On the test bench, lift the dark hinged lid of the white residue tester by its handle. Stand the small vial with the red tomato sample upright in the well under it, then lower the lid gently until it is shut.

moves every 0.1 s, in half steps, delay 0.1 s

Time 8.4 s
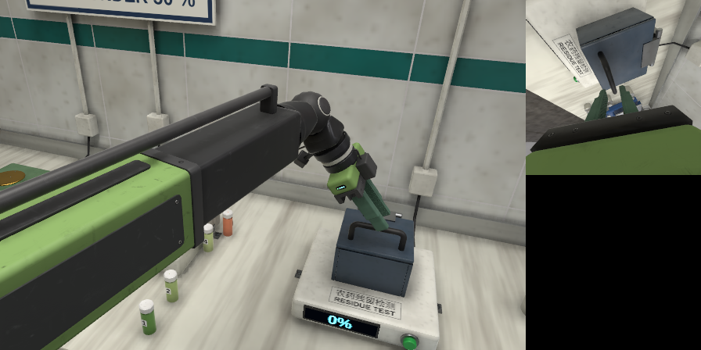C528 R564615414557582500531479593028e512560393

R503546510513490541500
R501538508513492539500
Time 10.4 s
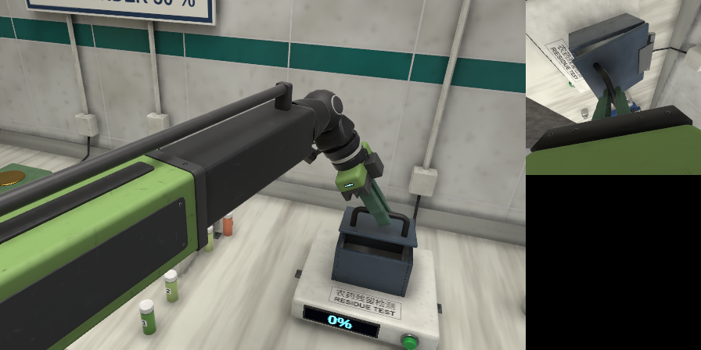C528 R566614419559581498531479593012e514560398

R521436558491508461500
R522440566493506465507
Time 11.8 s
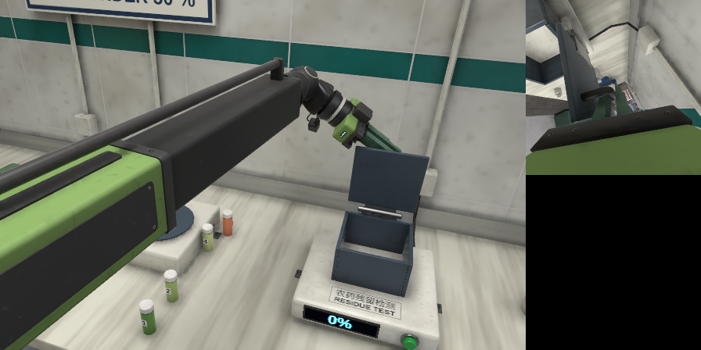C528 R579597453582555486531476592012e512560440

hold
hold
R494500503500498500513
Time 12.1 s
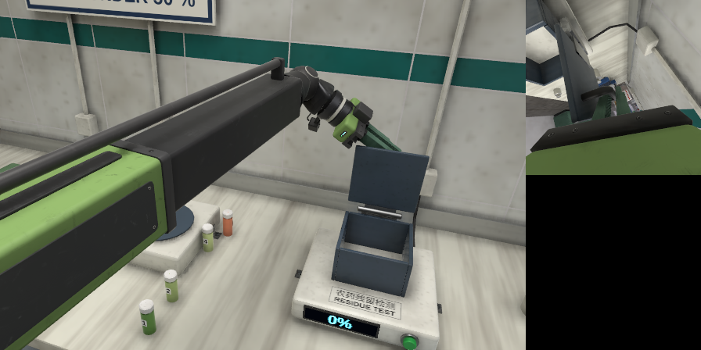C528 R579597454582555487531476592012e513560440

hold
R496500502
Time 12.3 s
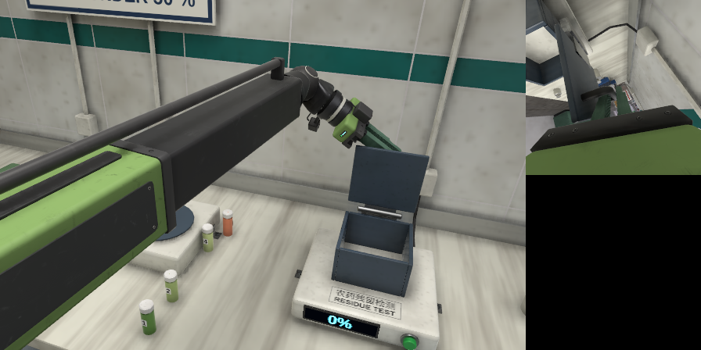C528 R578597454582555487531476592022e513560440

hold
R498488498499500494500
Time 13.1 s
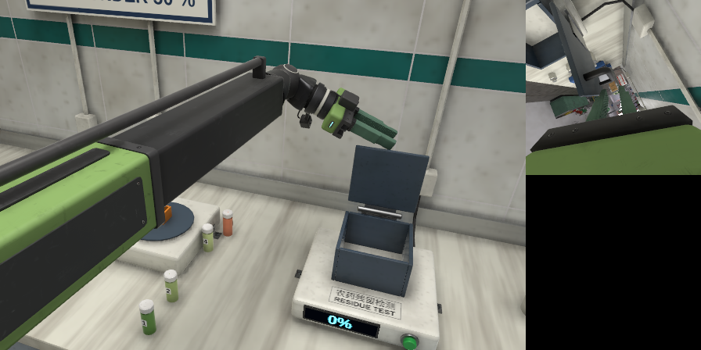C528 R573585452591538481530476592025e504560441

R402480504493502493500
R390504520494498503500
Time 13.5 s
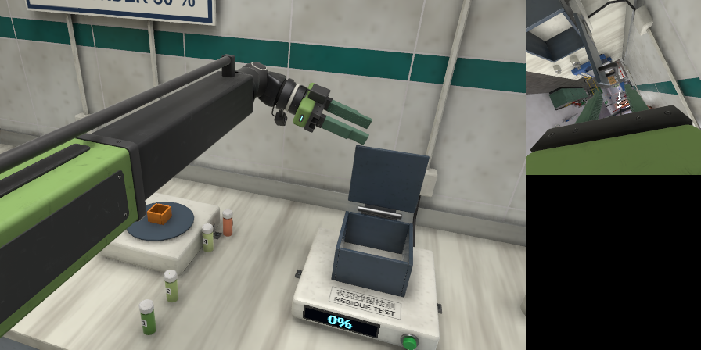C528 R557583453592533479529478593050e490560443

R379534546492492519500
R379536546494492519500
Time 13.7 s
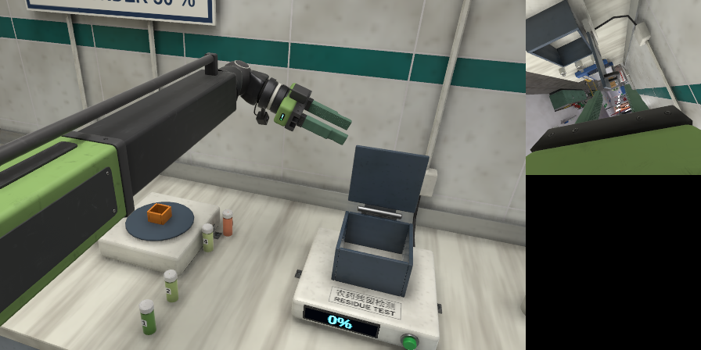C528 R547585456591537480528481594050e481560445

R377536544494492519500
R376536540494492519500
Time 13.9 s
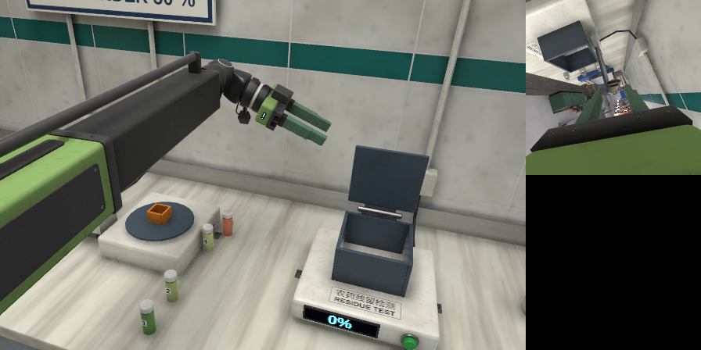C528 R537588460589541482527484595050e473560448

R376536538492492519500
R373536534492492519500
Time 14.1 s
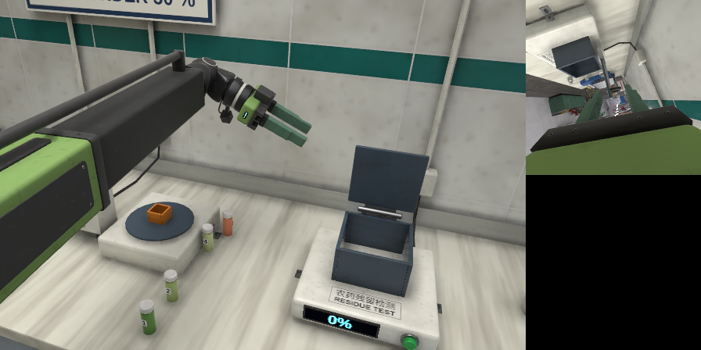C528 R526591464587546483525487596050e465560450

R373534532492492519500
R373534528494492519500
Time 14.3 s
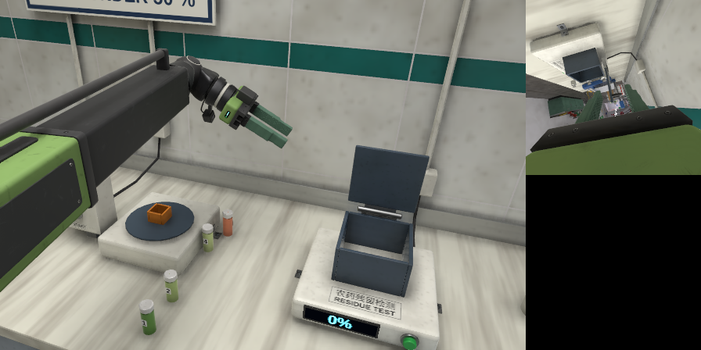C528 R515594467585550484523491597050e457560452

R370534525494494519500
R370534521494494519500
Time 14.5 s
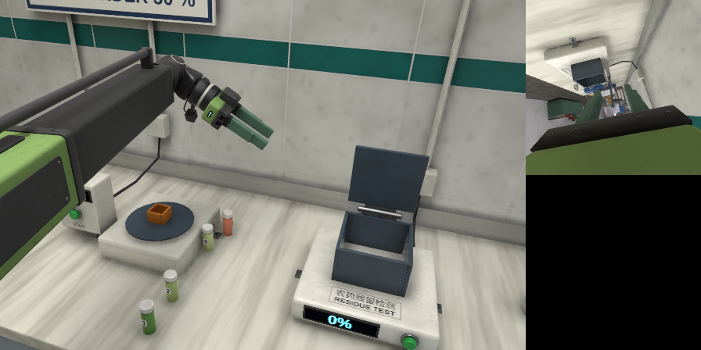C528 R502597469582555485521495598050e444560454

R369532519494492519500
R393526514494494517500
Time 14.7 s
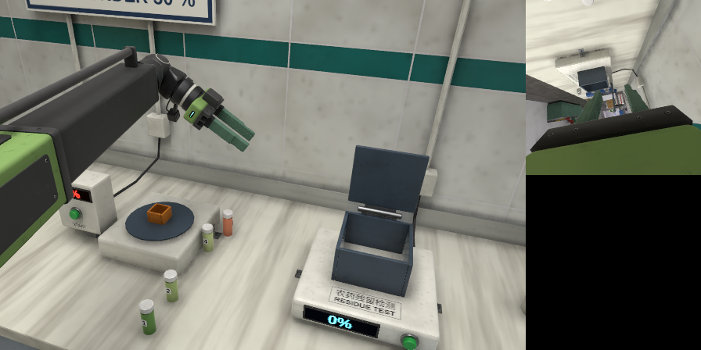C528 R493599471580558486520497598050e440560455

R433516509
hold
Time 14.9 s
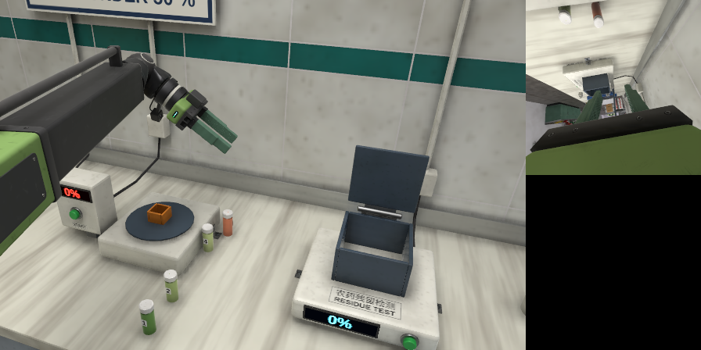C528 R484601472578561486518499598050e432560456

hold
hold
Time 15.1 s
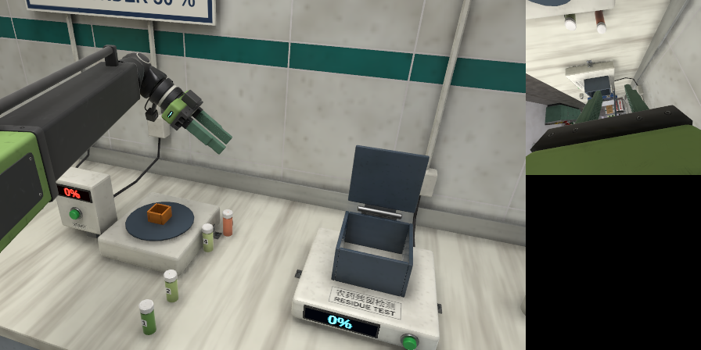C528 R482602472577562486518500598050e430560457

hold
R500502500
R500512500e502510498
R500524500e500524498
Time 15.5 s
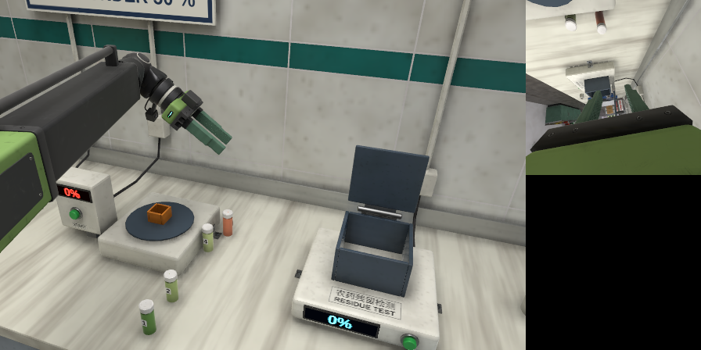C528 R482602472577562486518500598050e430560457

R500540500e500540498
R500554500e502550498
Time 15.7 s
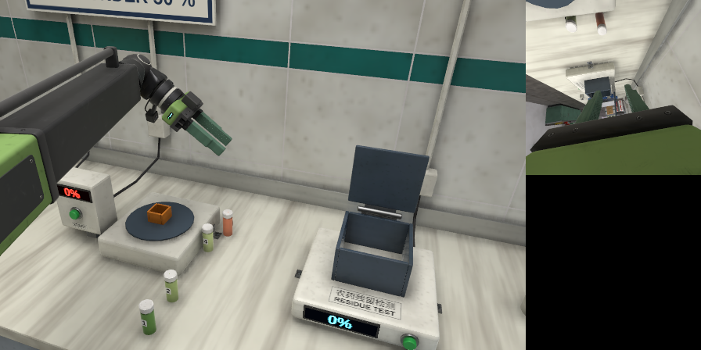C528 R482603472577562486518500598050e430562457

R500566500e506556497
R500570500e506558497
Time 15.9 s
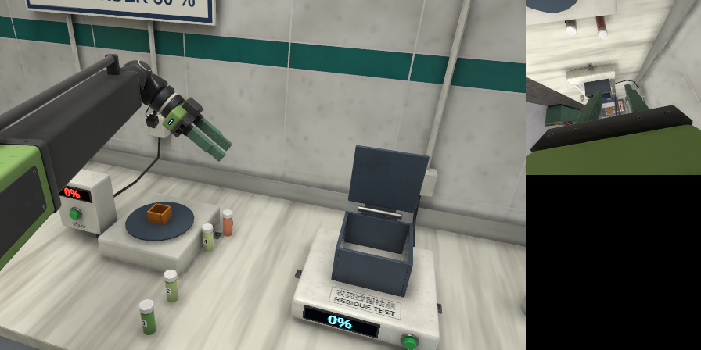C528 R482608472577563486518500598050e430566457

R500566500e504558498
R500564500e502556498
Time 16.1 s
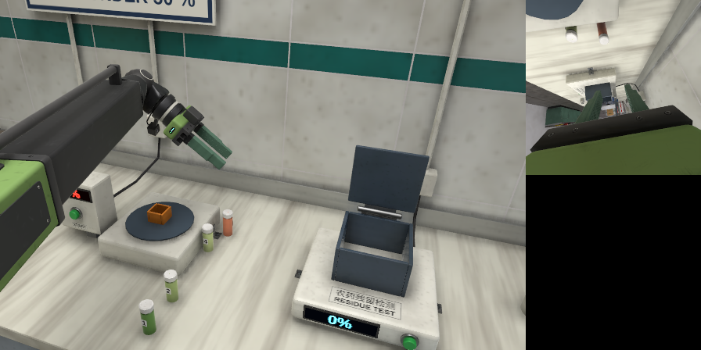C528 R482613472576563486518500598050e431571456

R500562500e500556498
R500564500e502556498
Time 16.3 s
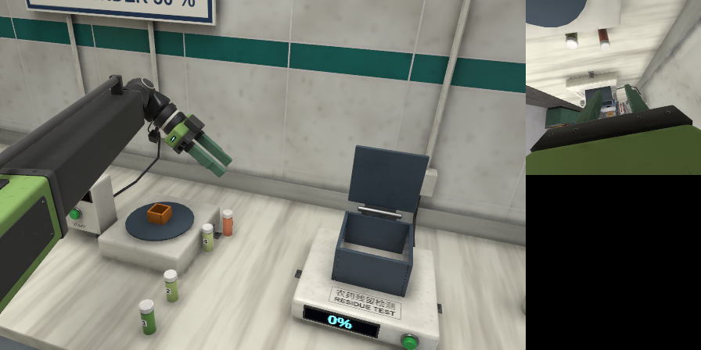C528 R482618472576564486518500598050e431576456

R500562500e500556498
R500562500e502556498
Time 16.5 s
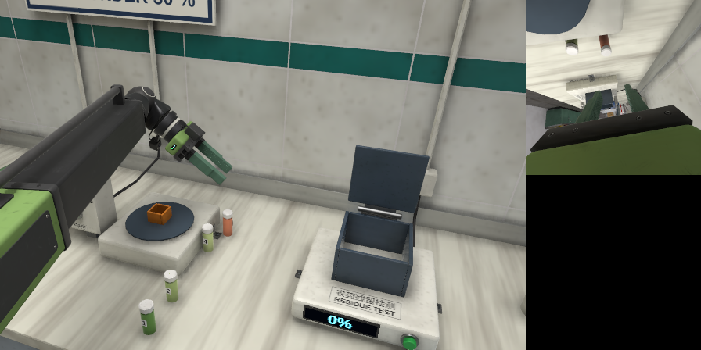C528 R482625472576564486518500598050e431583456

R500562500e500556498
R500564500e502556498
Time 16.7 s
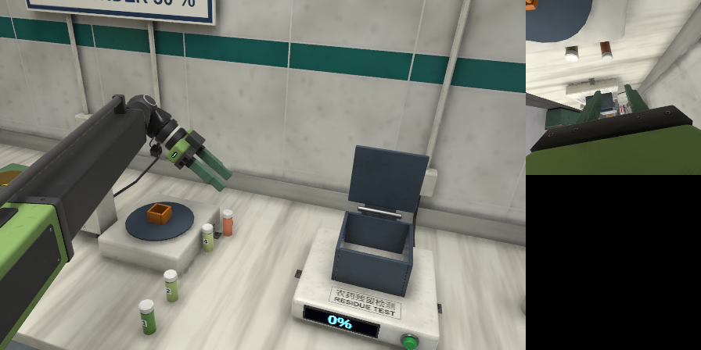C528 R482629472576564486518500598050e431588456

R500564500e500556498
R500564500e500558498
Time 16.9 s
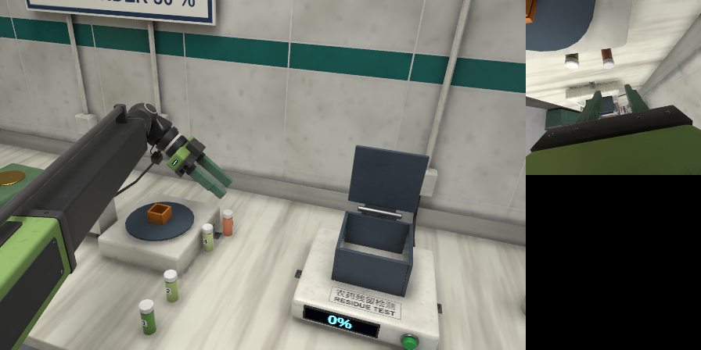C528 R482635472576564486518500598050e431593456

R500558500e498558498
R500548500e494556501
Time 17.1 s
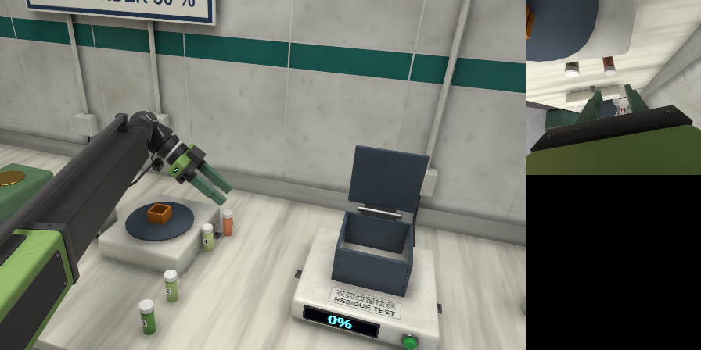C528 R482640472576564486518500598050e431598456

R500534500e494542501
hold
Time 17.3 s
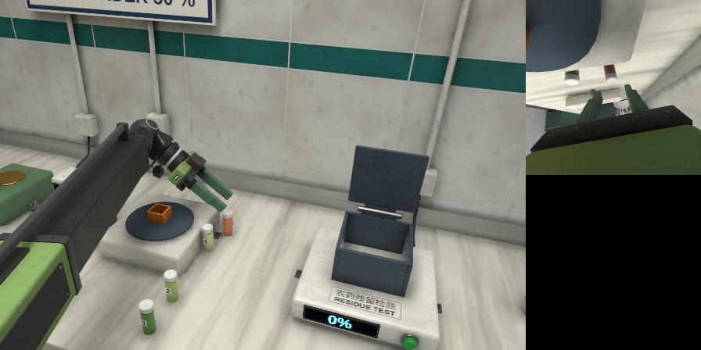C528 R482643472576563486518500598050e431601456

R500506500
hold
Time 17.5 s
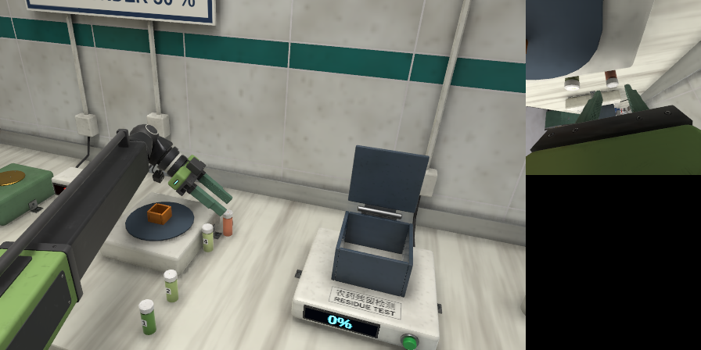C528 R482645472577562486518500598050e430603456

hold
R506522501502500512497
R512542500505500524494
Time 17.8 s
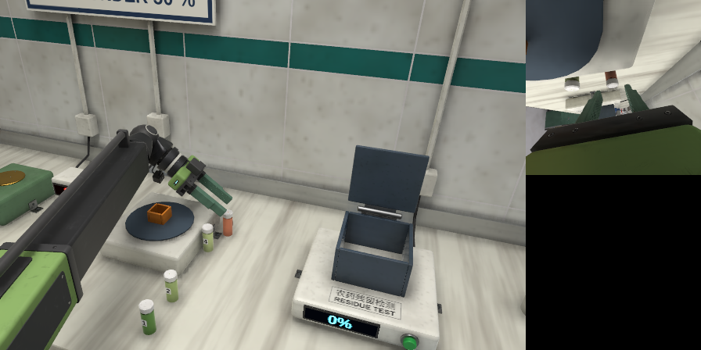C528 R482645472577563486518500598050e431603456

R516554500506500530500
R514550498506500530496
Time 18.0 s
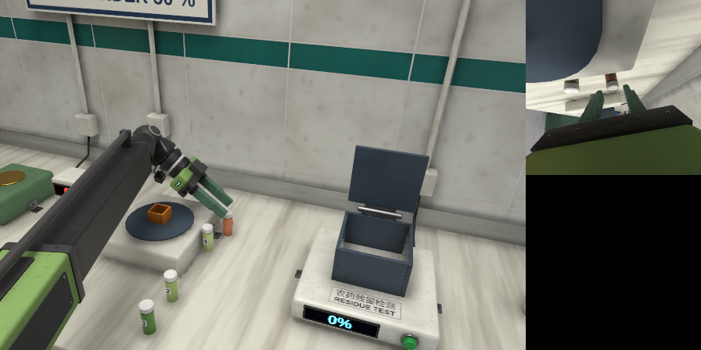C528 R483648472573567486518500598044e433603456

R510538499505500524500
R506524499504500516500
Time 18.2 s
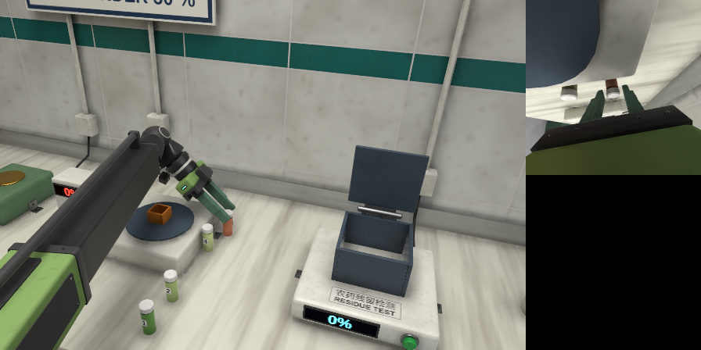C528 R485653472566574488518500598040e440604455

R502512500
R502504500501500504500
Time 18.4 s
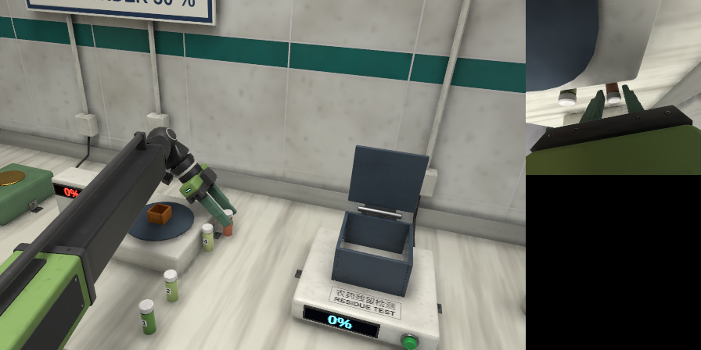C528 R485655472563577489518500598040e441604455

R500502500
R500500500500500502481
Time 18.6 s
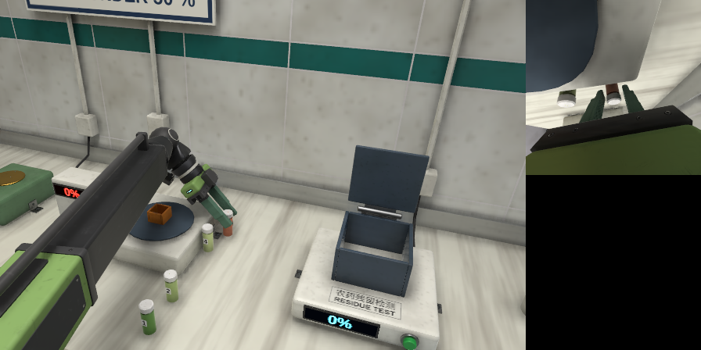C528 R485655472562577489518500598040e441604454

hold
hold
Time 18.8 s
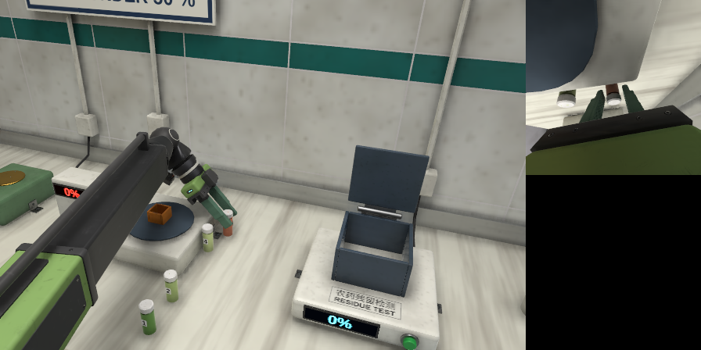C528 R485656472562578489518500598035e442604455

hold
hold
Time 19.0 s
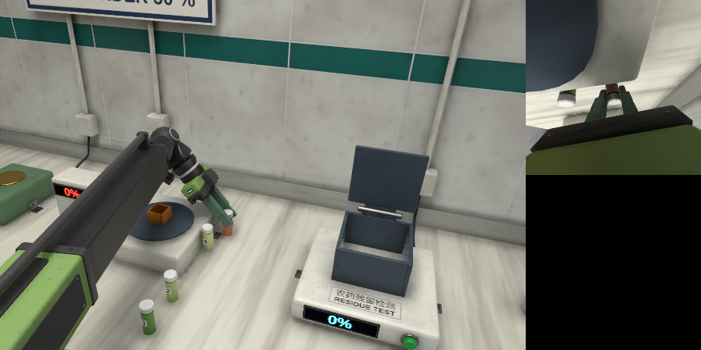C528 R485655472562578489518500598027e442603454

hold
R500498500500500500490
R500488500e498490500
R500474500e498476500
R500458500e498458500
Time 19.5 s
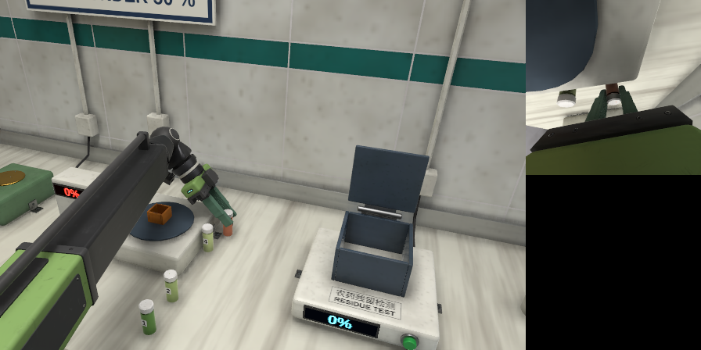C528 R485655472562578489518500598027e442603454

R500444500e496450501
R500432500e492444501
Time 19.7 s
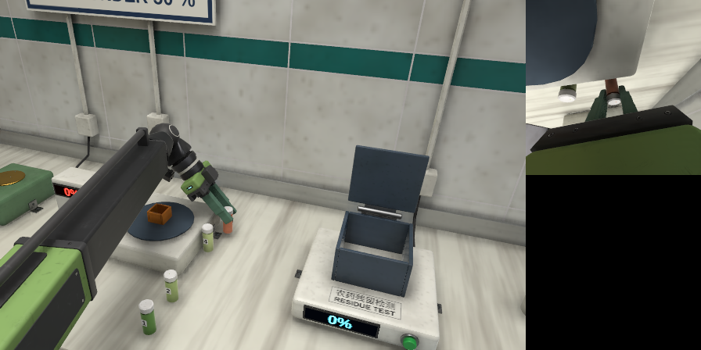C528 R485651472562578489518500598027e442598454

R500428500e490442501
R500432500e494442501
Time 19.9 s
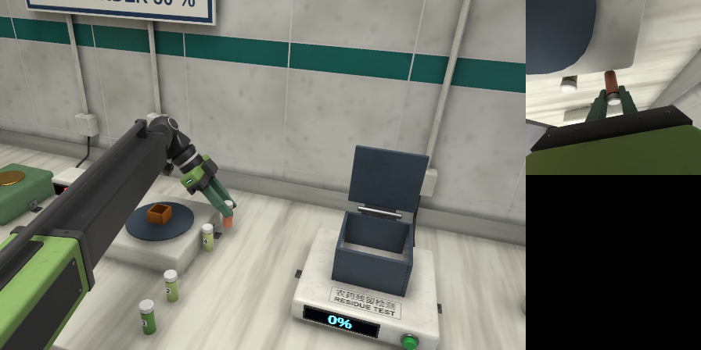C528 R485647472562577489518500598027e441595454

R500434500e496444501
R500436500e498444500
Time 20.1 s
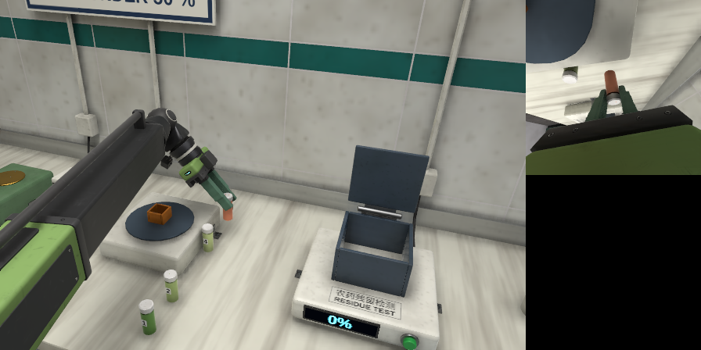C528 R485642472563577489518500598027e441590455

R500434500e498444500
R500434500e498444500
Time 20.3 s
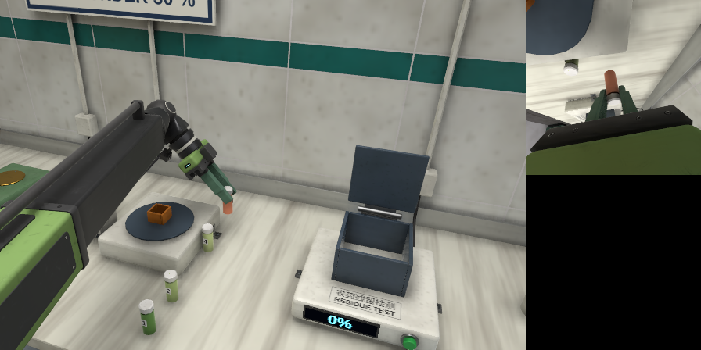C528 R485635472563577489518500598027e441583455

R500434500e498444500
R500436500e498444500
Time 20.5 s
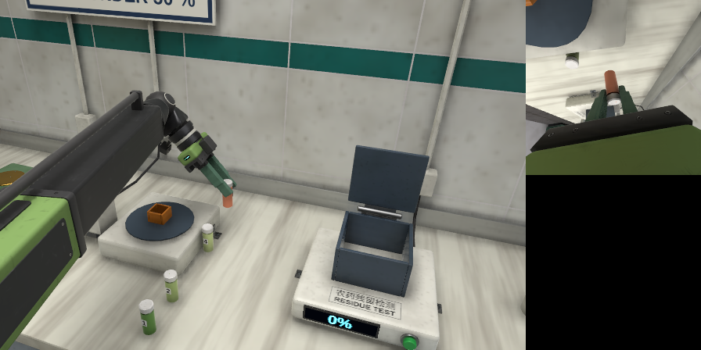C528 R485630472563577489518500598027e441578455

R500438500e500444500
R500436500e500444500
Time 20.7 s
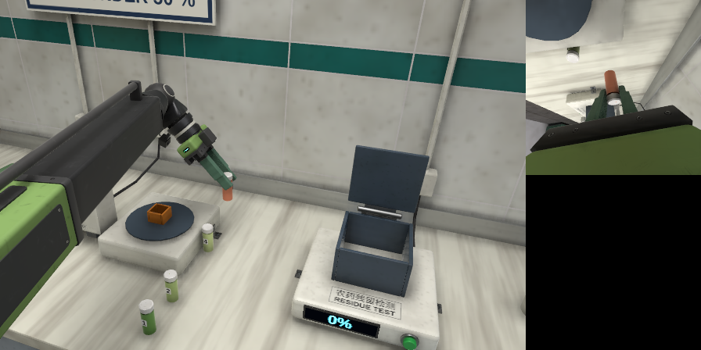C528 R485626472563577489518500598027e441575455

R500440500e502442500
R500450500e506444499
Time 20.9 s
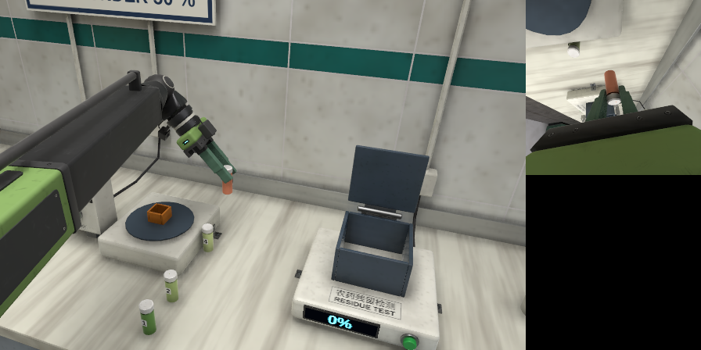C528 R485622472563577489518500598027e441570455

R500464500e506460499
hold
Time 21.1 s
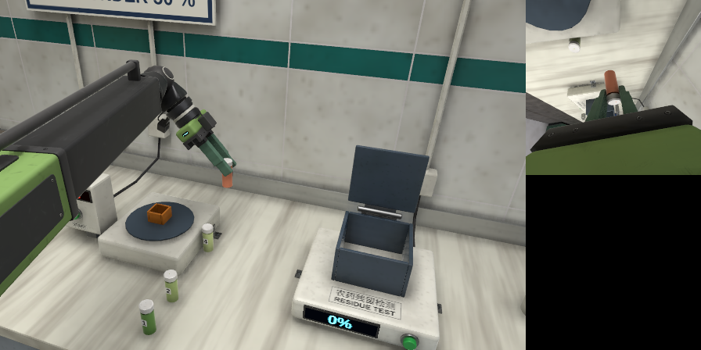C528 R485617472563577489518500598027e441565454

hold
hold
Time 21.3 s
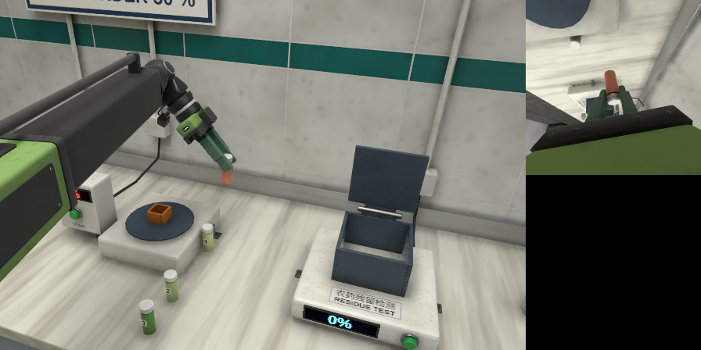C528 R485615472562578489518500598027e442563454

R541500491500492500500
R582500480500486500500
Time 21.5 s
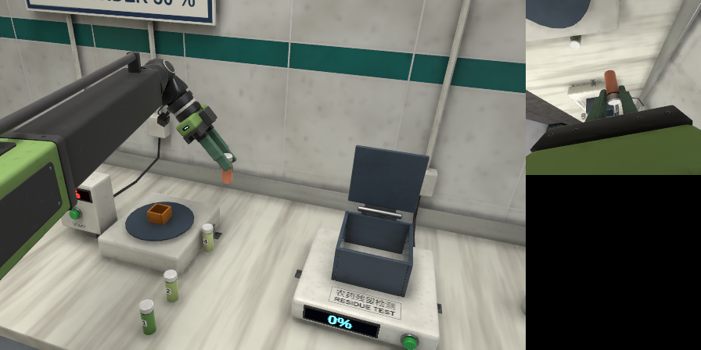C528 R485615472562578489518500598027e442562454

R615500469500480500500
R622500462500478500500
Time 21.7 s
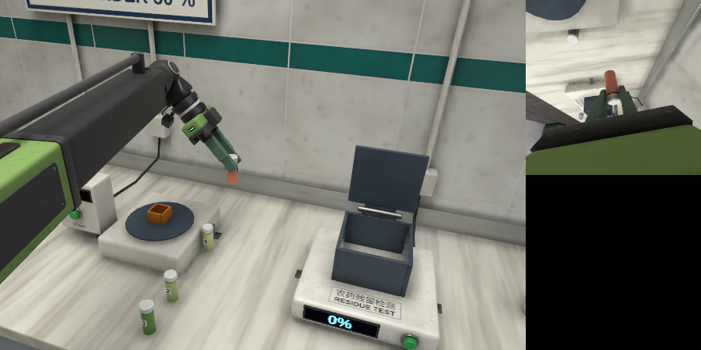C528 R491615471562578491515500599027e446563452

R620498459500476498500
R618498457500476498500
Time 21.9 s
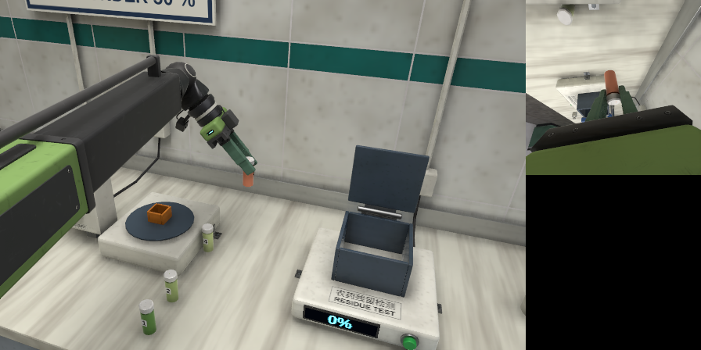C528 R501615468562578495508500600027e455562446

R617498453500476498500
R615500449500476500500
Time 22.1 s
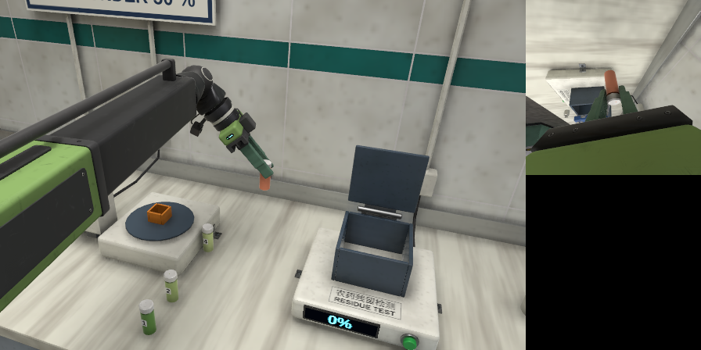C528 R511615464563578499501500600027e464562440

R612500443500476500500
R609498440500476500500
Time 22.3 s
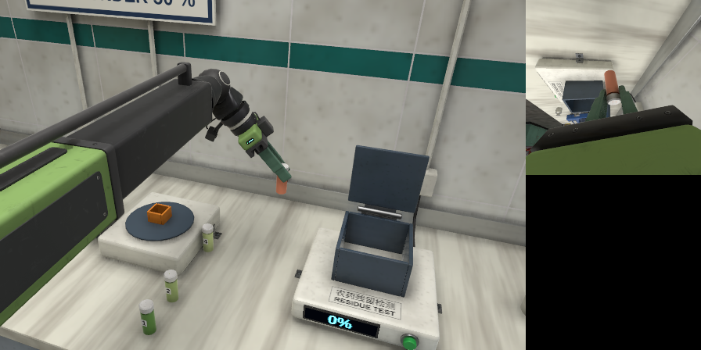C528 R523615459562578505492500600027e477562430

R607498436502474498500
R604498432502474498500
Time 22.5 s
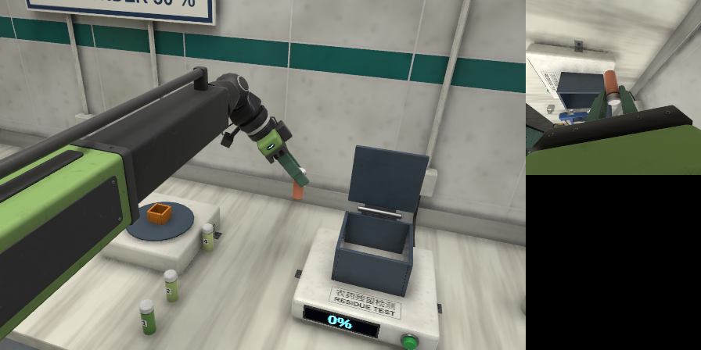C528 R530615455562578508487500599027e481562426

R602498431500474498500
R600500429500474500500
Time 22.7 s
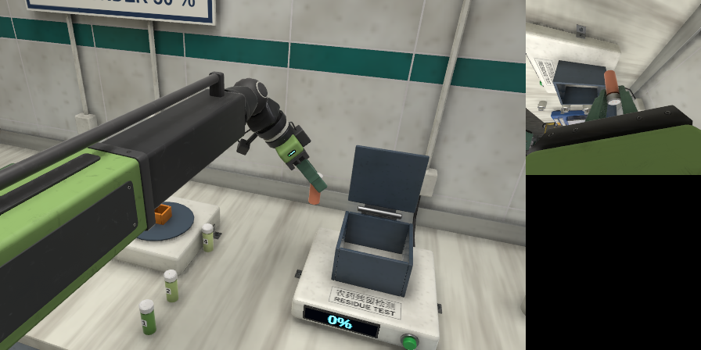C528 R539615449561578513479500598027e489562417

R600500431500474500500
R600500429500476500500
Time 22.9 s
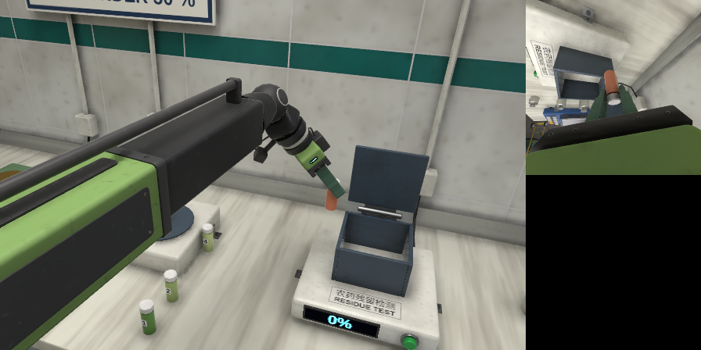C528 R548615443560578518472500596027e497562409

R600498427500476498500
R592498430500478498500
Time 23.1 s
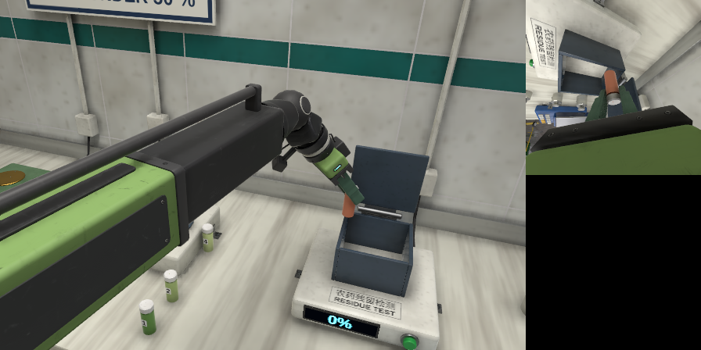C528 R559615436558578523463500593027e509562397

R564498450502484500500
R535500473
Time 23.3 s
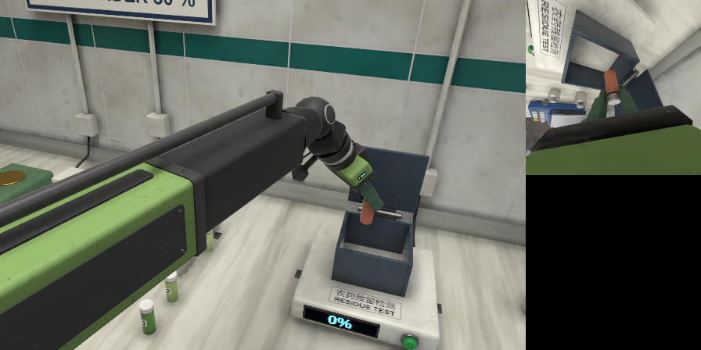C528 R565615431557578526458500591027e513562393

hold
hold
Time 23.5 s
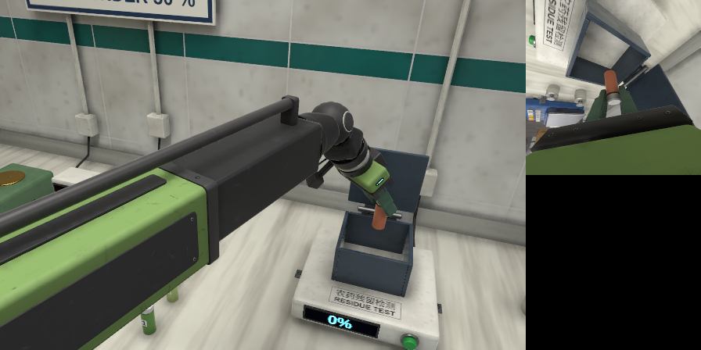C528 R569615428556578529455499589027e517562389

R498500500500500498500
hold
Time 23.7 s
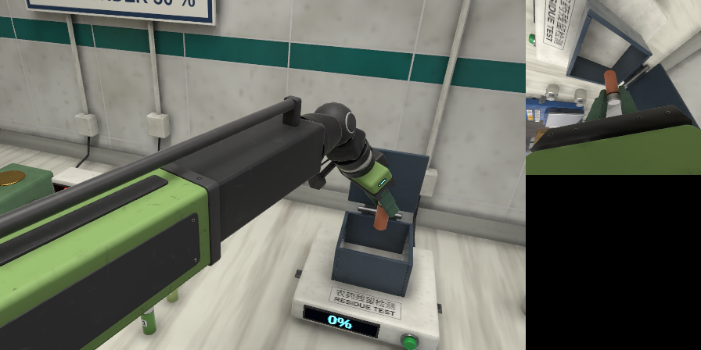C528 R569615428556578529455499589027e517562389

hold
hold
